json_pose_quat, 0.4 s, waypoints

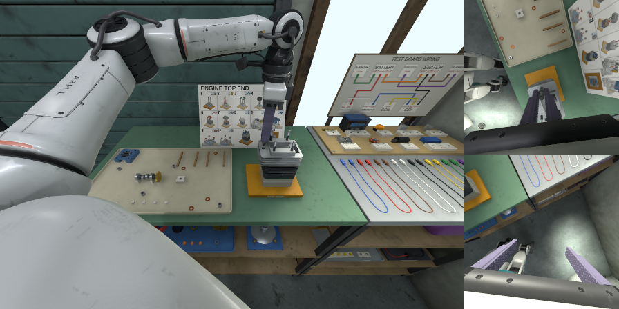R 405 -302 298, 0 0 -100, 0 -100 0, 128. L 529 184 226, 0 0 -100, 91 41 0, 15. Base. Head 34 42. Camera 140 47 506, 62 42 -67, 56 -83 0
{"right": {"position": [0.405, -0.302, 0.298], "rotation": [0.000, -1.000, 0.001, 0.000], "gripper": 0.128}, "left": {"position": [0.529, 0.184, 0.226], "rotation": [0.001, 0.542, 0.840, -0.002], "gripper": 0.015}, "base": [0.000, 0.000, 0.000], "head": [0.593, 0.731]}

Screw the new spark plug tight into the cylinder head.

{"right": {"position": [0.405, -0.302, 0.299]}, "left": {"position": [0.529, 0.184, 0.222], "rotation": [0.001, 0.543, 0.840, 0.000], "gripper": 0.000}}
